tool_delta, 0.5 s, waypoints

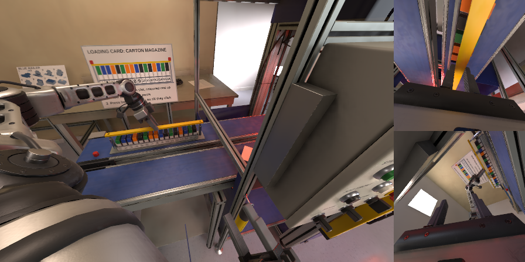R 90 318 111, -41 -26 88, -47 88 4, 57. L -199 371 513, 36 93 9, -24 0 97, 21. Base. Head 36 38. Camera 1373, 0 61 79, 100 0 0

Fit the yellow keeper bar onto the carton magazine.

R500500500 L507500516500501500490 B500500500 E500500
